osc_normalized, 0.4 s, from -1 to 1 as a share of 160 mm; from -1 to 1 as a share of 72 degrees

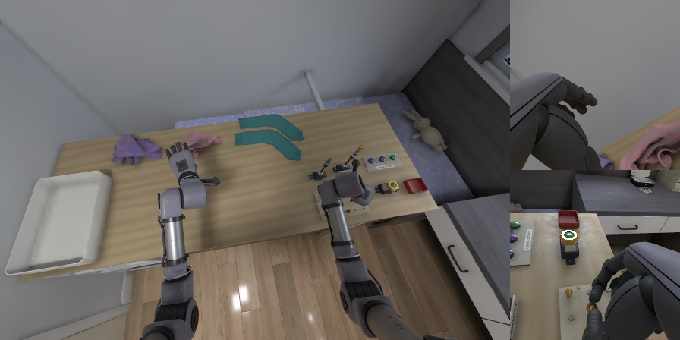R 438 -448 929, 40 -10 -91, -48 -87 -11, 1, tips 15 34 108, 22 56 110, 5 44 67, -12 41 59, -27 39 53. L 607 209 1017, 52 24 -82, -80 -21 -57, 96, tips 15 12 123, 26 -105 124, 5 -106 125, -16 -106 122, -40 -102 103. Base. Camera 221 -7 1673, 43 -5 -90, -12 -99 0

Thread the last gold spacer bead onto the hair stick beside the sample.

[0.251, 0.179, 0.308, -0.001, -0.002, 0.204, 0.99, 0.000, 0.000, 0.000, 0.000, 0.000, 0.000, 0.000, 0.000, 0.000, 0.000, 0.000, 0.000, 0.000, 0.000, 0.007, 0.000, 0.000, 0.000, 0.000, 0.000, 0.000, -1.00, 0.000, 0.000, 0.000, 0.000, 0.000, 0.000, 0.000, 0.000, 0.000, 0.000, 0.000, 0.000, 0.000, 0.000, 0.000, 0.000, 0.000, 0.000]
